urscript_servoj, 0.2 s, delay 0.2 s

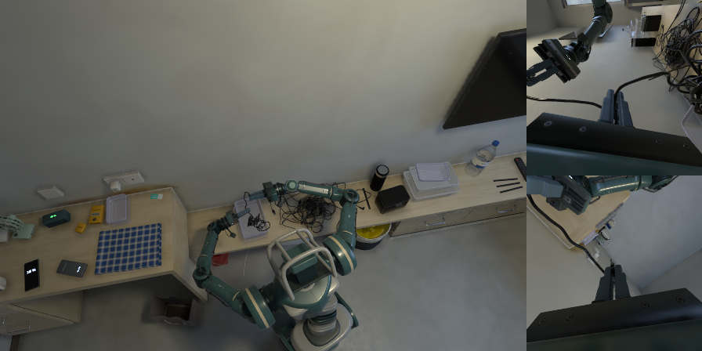R joints 72 48 -66 103 146 -26 141, 513 -28 448, 25 97 2, -88 23 41, 5. L joints 72 28 -97 63 12 62 -42, 538 -2 276, -7 -99 12, 24 -13 -96, 4. Torso joints 151. Base. Camera -240 236 1998, 46 -21 -86, -52 -85 -7
servoj([1.2560, 0.8408, -1.1605, 1.8041, 2.5547, -0.4527, 2.4619]) # right
rq_move(243) # right
servoj([1.2631, 0.4950, -1.6896, 1.1072, 0.2127, 1.0833, -0.7243]) # left
rq_move(246) # left
set_torso([0.151])
set_base([0.000, 0.000, 0.0000])

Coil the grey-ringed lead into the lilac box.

servoj([1.0621, 0.7072, -0.9774, 1.7480, 2.3567, -0.4824, 1.9099]) # right
rq_move(255) # right
servoj([1.3009, 0.4683, -1.8023, 1.0749, 0.3765, 1.1461, -0.1566]) # left
rq_move(254) # left
set_base([0.000, 0.000, -0.0003])
